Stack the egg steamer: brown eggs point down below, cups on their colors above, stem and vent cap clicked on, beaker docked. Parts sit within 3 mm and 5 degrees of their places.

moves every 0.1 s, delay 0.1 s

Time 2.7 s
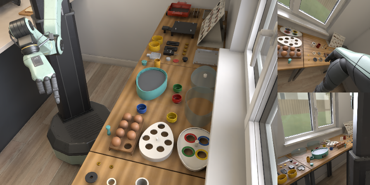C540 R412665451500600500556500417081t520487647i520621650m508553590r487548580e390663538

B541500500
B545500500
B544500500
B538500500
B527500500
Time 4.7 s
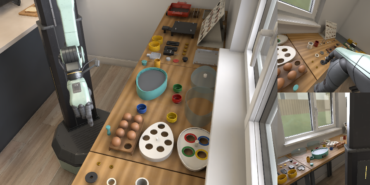C540 R451700452518598501507500400051t520508649i520604650m508553590r487548580e412685556

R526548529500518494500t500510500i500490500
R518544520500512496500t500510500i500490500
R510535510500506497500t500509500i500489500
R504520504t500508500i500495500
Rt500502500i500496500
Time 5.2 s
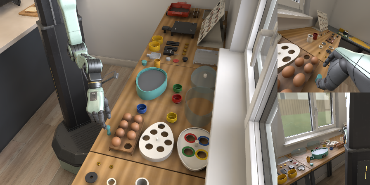C540 R461722463525597496483501401027t520524649i520587650m508552589r487548580e410688571

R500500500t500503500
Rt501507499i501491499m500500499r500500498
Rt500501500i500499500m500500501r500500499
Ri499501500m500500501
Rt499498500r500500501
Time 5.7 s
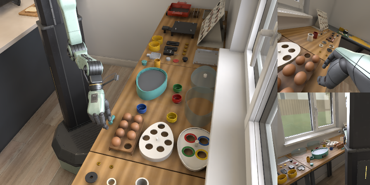C540 R461723463526597496483501401019t520529649i520583650m508552589r487549579e410688571

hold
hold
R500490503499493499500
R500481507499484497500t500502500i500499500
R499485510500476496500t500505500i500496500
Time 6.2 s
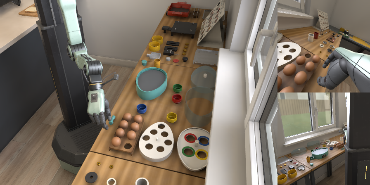C540 R461720464527596497491500400021t519528648i520584650m508552590r487549580e409688571

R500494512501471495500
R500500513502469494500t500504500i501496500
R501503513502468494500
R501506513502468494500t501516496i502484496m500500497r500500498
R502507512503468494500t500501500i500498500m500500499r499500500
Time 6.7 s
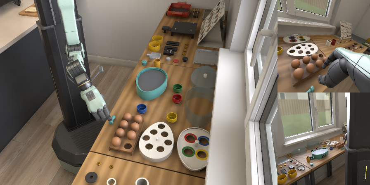C540 R462718472532593517546500411012t520534648i521579650m508552590r487549580e407688567

R502509513505467495500t500506499i500494499m500500499r500500499
R502511513505467496500t499493502i499506502m500500502r500500501
R503514512505467497500m500500501
R504516513506468497500
R503520511505475498500
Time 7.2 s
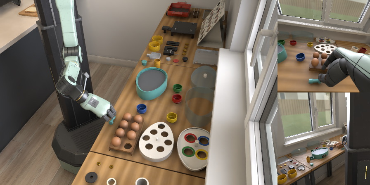C540 R462724480521589541589500455010t519536648i521576650m508552590r487549579e409682548

R502522507503483499500
R501515504502491500500
R500505501501497500500
hold
hold
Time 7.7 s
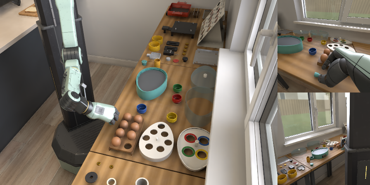C540 R463731483512586549597500476011t519535649i521577650m508552590r487549580e410679542

hold
hold
R500507501
R500514502500500501500
R500516502
R500515501t500502500i500499500
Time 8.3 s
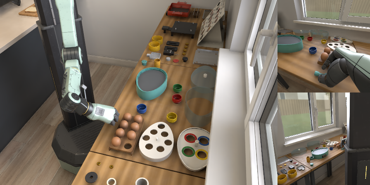C540 R463735483512586549597500476011t519535649i521577650m508552590r487549580e410679542

R500511500t500505500i500495500
R500506500t500505500
Rt500505500i501495500
Rt499506500i500495500
Rt499506500i500495500
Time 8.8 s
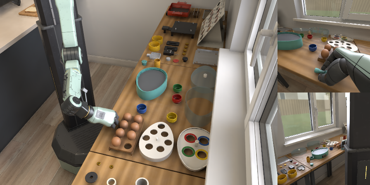C540 R462739483512586549597501476004t520539649i521571650m508552589r487549580e411679542

Rt499506499i501495500
Rt499504499i500498500
Rt499509497i501493497m500500499r500500499
Rt500514495i502488495m500500496r500500496
Rt500517494i503485494
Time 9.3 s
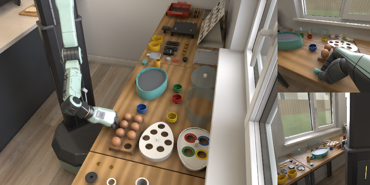C540 R463739483512586549597501476000t521541649i522568650m508552589r487549579e411679542

Rm500500496r500500496
Rm500500496r500500497
R500499500m500500496r500500497
R501488500m500500496r500501497
R503474499498500500500t501513496i501488496m500500496r500501497
